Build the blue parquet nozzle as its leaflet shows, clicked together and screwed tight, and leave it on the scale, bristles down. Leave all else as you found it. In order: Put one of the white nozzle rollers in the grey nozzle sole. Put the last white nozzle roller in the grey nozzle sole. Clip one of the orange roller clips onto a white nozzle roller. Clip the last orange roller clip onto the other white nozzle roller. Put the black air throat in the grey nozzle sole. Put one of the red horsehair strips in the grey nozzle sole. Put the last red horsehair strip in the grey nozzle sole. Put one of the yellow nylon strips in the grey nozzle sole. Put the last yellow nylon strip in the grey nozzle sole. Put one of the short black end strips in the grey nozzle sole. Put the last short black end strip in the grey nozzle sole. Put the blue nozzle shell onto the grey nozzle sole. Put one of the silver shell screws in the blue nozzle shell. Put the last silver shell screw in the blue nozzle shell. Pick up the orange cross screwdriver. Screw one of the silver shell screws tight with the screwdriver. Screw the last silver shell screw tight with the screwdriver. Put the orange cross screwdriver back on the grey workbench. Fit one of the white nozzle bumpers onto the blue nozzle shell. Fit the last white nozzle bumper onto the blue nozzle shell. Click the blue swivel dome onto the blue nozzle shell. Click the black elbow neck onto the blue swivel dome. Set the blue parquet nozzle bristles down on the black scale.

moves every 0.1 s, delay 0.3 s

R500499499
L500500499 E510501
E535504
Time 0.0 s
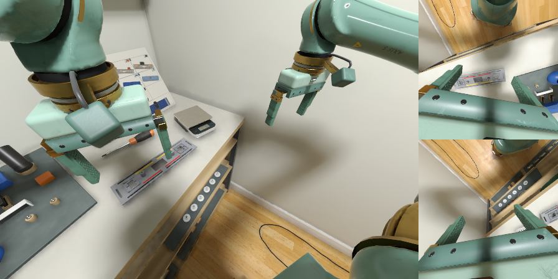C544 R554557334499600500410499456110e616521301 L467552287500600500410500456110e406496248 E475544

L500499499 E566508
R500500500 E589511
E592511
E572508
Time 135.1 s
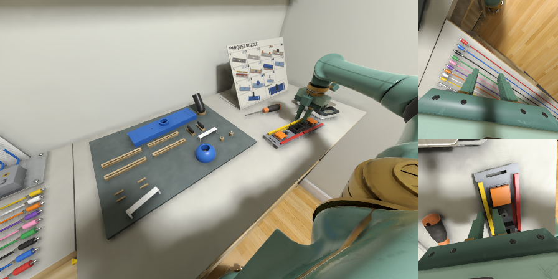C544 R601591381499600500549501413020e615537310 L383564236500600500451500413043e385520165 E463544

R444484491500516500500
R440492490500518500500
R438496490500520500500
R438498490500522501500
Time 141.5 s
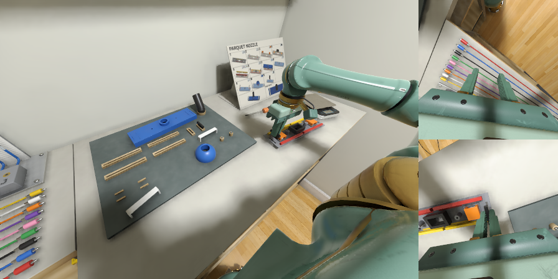C544 R561588350500600500413500451007e618538305 L383564237500600500451500413043e385520165 E463544

hold
R500500499
R501502499
R501504499500500501500
R500505500
R500507500
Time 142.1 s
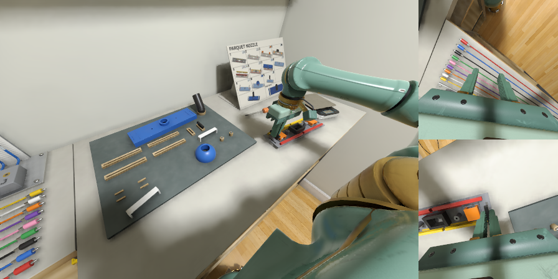C544 R562589350500600500413500451007e619538305 L383564237500600500451500413043e385520165 E463544

R500509499
R501510499
R500510500
R500509500
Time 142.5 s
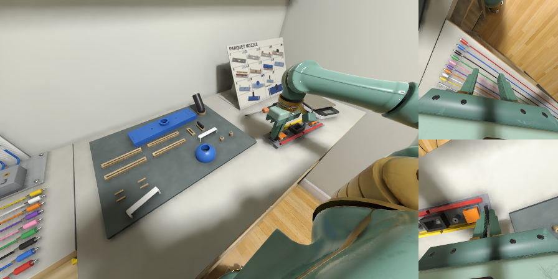C544 R562592350499600500413499451007e619538304 L383564237500600500451500413043e385520165 E463544

R500507500
R501505499
R501507499
hold
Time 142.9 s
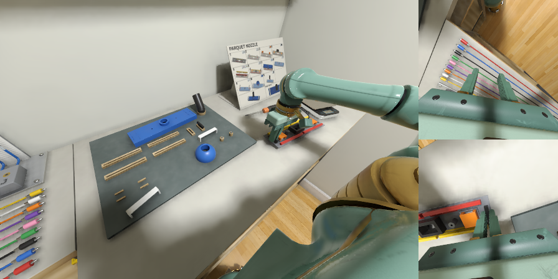C544 R562595350499600500413499451007e619538304 L383564237500600500451500413043e385520165 E463544

hold
R500501500
R500497500
R500495500
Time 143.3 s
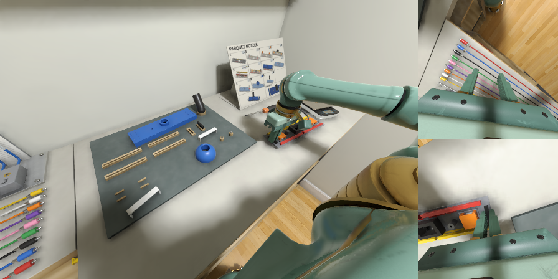C544 R562596350499600501413499452007e619538305 L383564237500600500451500413043e385520165 E463544

R501494499
hold
hold
hold
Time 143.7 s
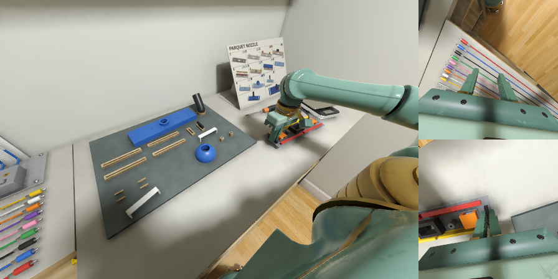C544 R562595350499600500413499451007e619538304 L383564237500600500451500413043e385520165 E463544

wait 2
R500501500
R500503500
R500503500
hold
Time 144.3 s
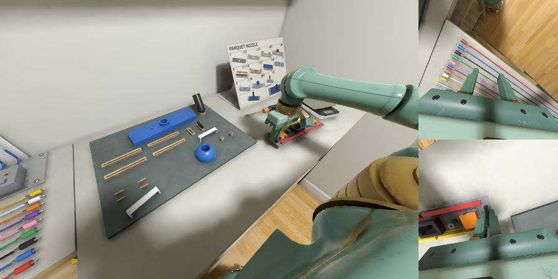C544 R562594350498600500413499451007e619538304 L383564237500600500451500413043e385520165 E463544

R500500499
hold
hold
hold
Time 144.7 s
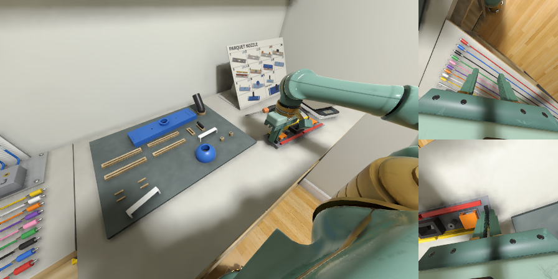C544 R562596350499600500413499451007e619538304 L383564237500600500451500413043e385520165 E463544

R500499500500500500510
R500499500500500500508
hold
hold
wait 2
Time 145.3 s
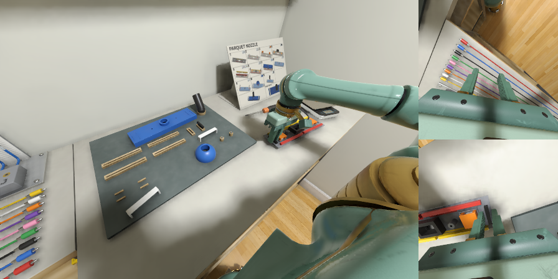C544 R562596350499600500413499451015e619538304 L383564237500600500451500413043e385520165 E463544

R501488500e500502500
R497477501e498501503
R480474505500499500500e488500518
R462479511500498499500
R449487516500497499500
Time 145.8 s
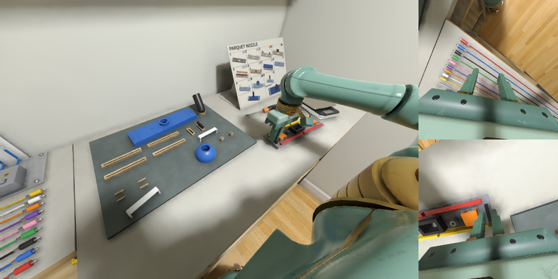C544 R561591350499600500413499451015e619539305 L383564237500600500451500413043e385520165 E463544

R443494517500497500500
R442497516500496500500
R442499516501496500500e453496536
R441500517501496500500
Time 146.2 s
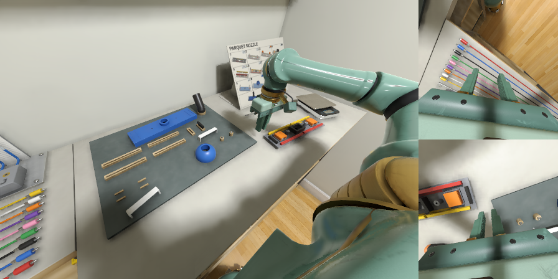C544 R542584355500600500414500448015e605538321 L383564237500600500451500413043e385520165 E463544

R441500518501496500500
R442500517501496500500
R444500516501496501500
R449500515501497501500
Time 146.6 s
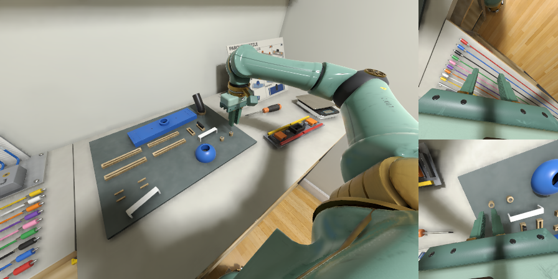C544 R516584362500600500418500443015e583537335 L383564237500600500451500413043e385520165 E463544

R456501513501498500500
R465501511501498500500
R475503508
R487505505
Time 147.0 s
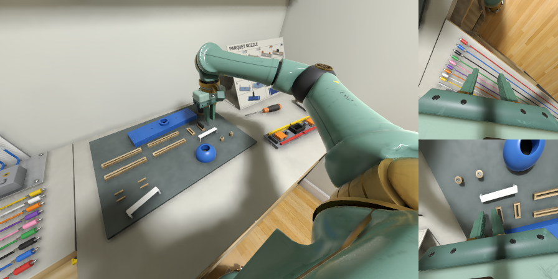C544 R495584368501600500420500440015e561536340 L383564237500600500451500413043e385520165 E463544

R496506502
R500504501
hold
hold
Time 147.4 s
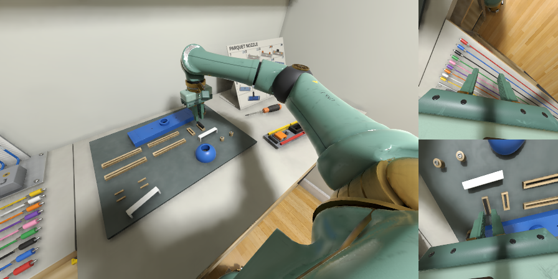C544 R487586370501600500421501439015e553537341 L383564237500600500451500413043e385520165 E463544

hold
hold
R503506497500500501511
R506512496
R505515497
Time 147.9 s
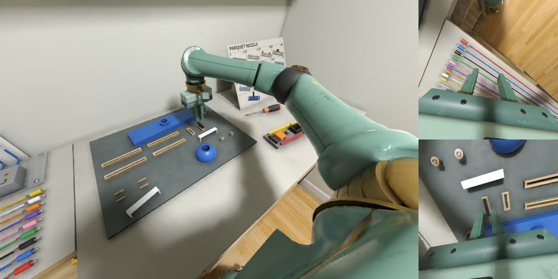C544 R487587370500600500421501439015e553538341 L383564237500600500451500413043e385520165 E463544

R502514499
R500508500
hold
R501499499
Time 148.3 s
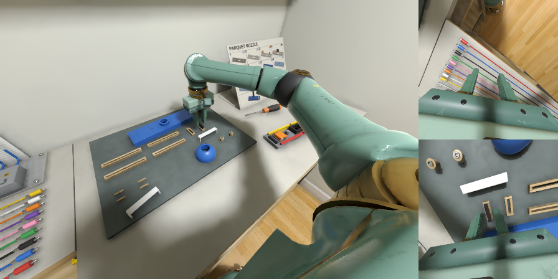C544 R489593369500600500421500439026e556541340 L383564237500600500451500413043e385520165 E463544

hold
R500500499500500500474
R500500500
hold
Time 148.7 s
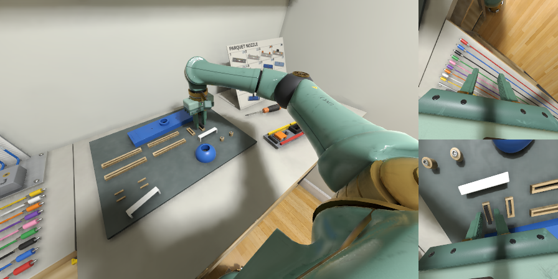C544 R489593369500600500421500439026e556541340 L383564237500600500451500413043e385520165 E463544

hold
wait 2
R501490499
R503480500
R512471501
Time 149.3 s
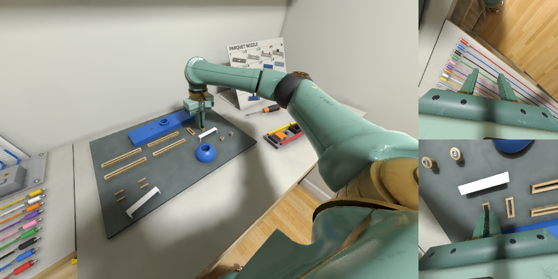C544 R489593369500600500421500439007e556541341 L383564237500600500451500413043e385520165 E463544

R525468502500501500500
R541472503
R554480504499502499500
R560487504499502499500
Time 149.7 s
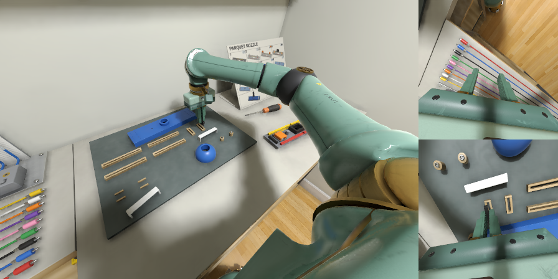C544 R492584370499600501421500439007e561536340 L383564237500600500451500413043e385520165 E463544

R561492505499502500500
R562495505499502500500
R562497505499502499500
R562498505500502499500
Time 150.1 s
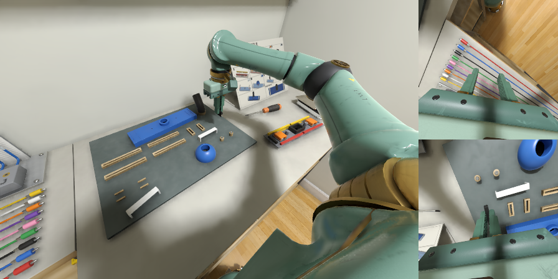C544 R514577372499600501420500441007e580534336 L383564237500600500451500413043e385520165 E463544

R562499505500502499500
R562500504500502499500
R562500505500502500500
R562500505500503500500
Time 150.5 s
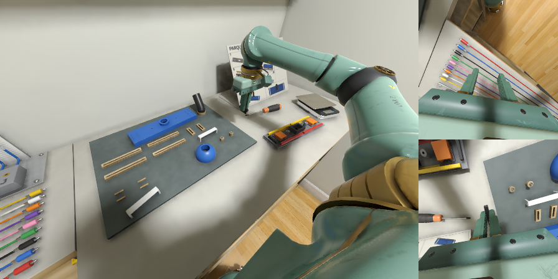C544 R540576375499600500418500443007e596536327 L383564237500600500451500413043e385520165 E463544

R561500505
R561499505500502499500
R561499505500502499500
R561501505500502499500
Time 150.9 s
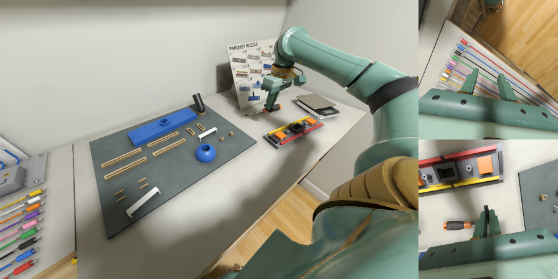C544 R566576378499600500416499446007e608537318 L383564237500600500451500413043e385520165 E463544

R561502505500502499500
R560505505500502499500
R558508504500502499500
R552511504501502499500
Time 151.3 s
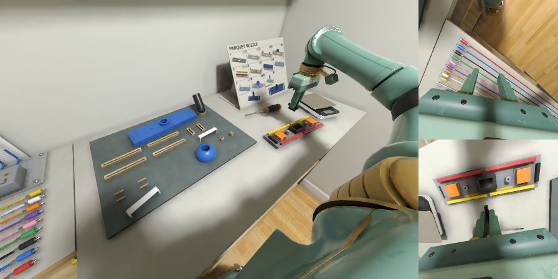C544 R592576380499600500414499448007e613537312 L383564237500600500451500413043e385520165 E463544

R543515504
R529518503
R517519502
R507515501
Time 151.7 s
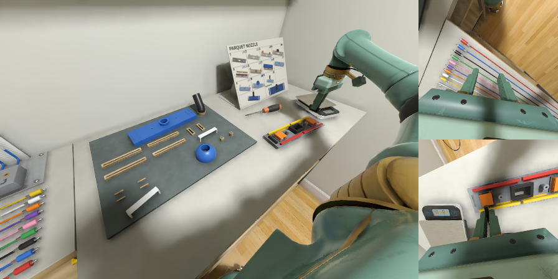C544 R615580383499600500413499451007e614538311 L383564237500600500451500413043e385520165 E463544

R502510500500501500500
hold
hold
hold
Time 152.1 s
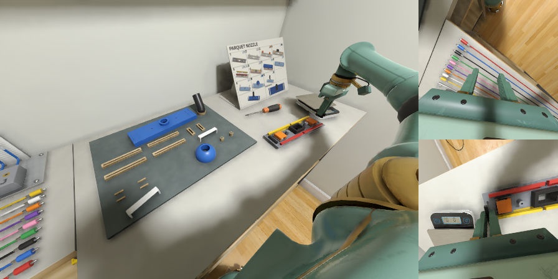C544 R622588384500600500413500451007e614538311 L383564237500600500451500413043e385520165 E463544

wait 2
R499502500500499501500
R498504500
R498505499
R499505499501500500500
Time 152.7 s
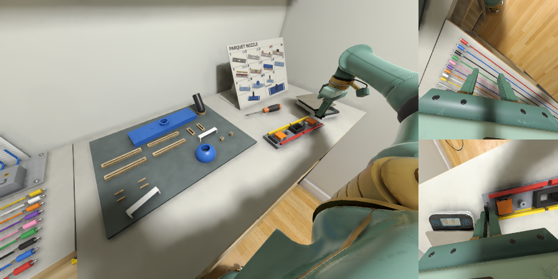C544 R621588384499600500413500451007e614538312 L383564237500600500451500413043e385520165 E463544

R500507499
R501509499
R501510500
R501509500
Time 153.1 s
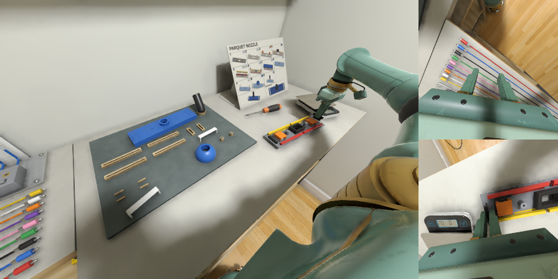C544 R621591384499600501413500451007e614538311 L383564237500600500451500413043e385520165 E463544

R500508499
R500507499
R500506500
R500507500
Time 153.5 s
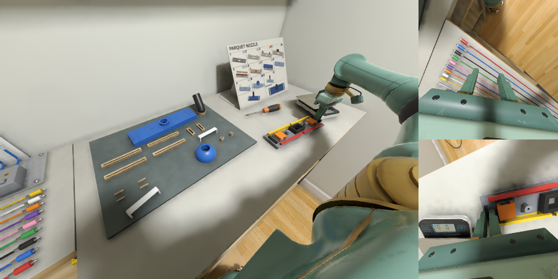C544 R621595384499600501413500451007e614539311 L383564237500600500451500413043e385520165 E463544

R500508500
R500506500
R500502500
R500498500
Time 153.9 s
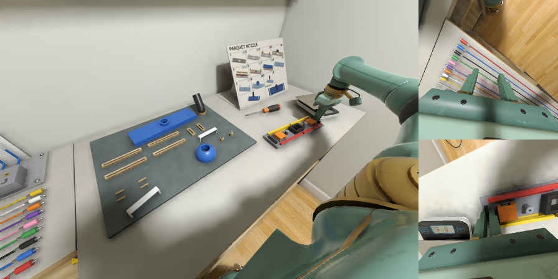C544 R621596384499600502413500451007e614539311 L383564237500600500451500413043e385520165 E463544

R500496500
R500495499
R500496499
hold
hold
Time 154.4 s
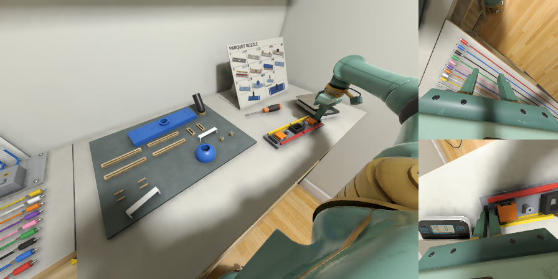C544 R621595384499600501413500451007e614538311 L383564236500600500451500413043e385520165 E463544

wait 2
R500501500
R500503500
R500503499
hold
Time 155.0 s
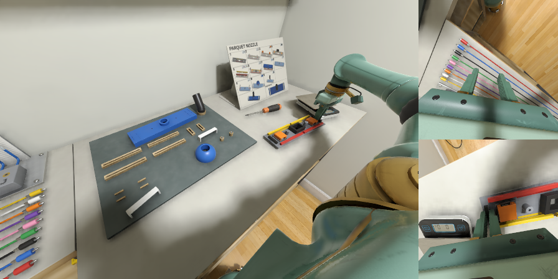C544 R621594384499600501413500451007e614538311 L383564237500600500451500413043e385520165 E463544

hold
hold
R500500500500500500510
R500500500500500500508
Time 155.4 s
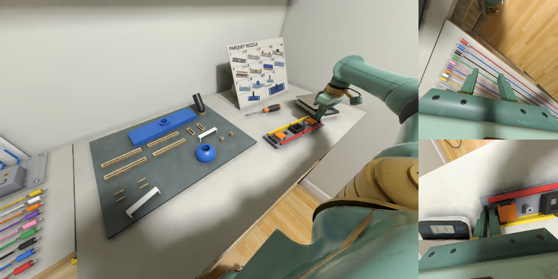C544 R621596384499600501413499451007e614539311 L383564237500600500451500413043e385520165 E463544

hold
hold
hold
hold
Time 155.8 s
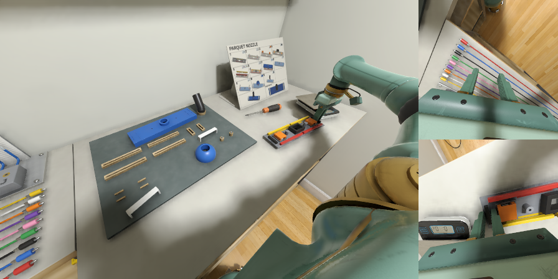C544 R621596384499600501413499451015e614539311 L383564237500600500451500413043e385520165 E463544

R501487500
R497473499500499500500
R481466498500494500500
R463466498500490500500
R449474497500487500500
R440484497501485500500
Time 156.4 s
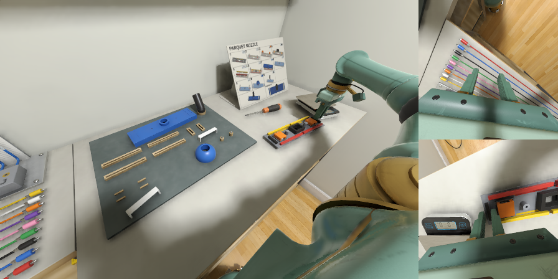C544 R620589383499600501414499450015e614538310 L383564237500600500451500413043e385520165 E463544

R436491496501483501500
R435495496500482501500
R435498496500481501500
R435499496500480501500
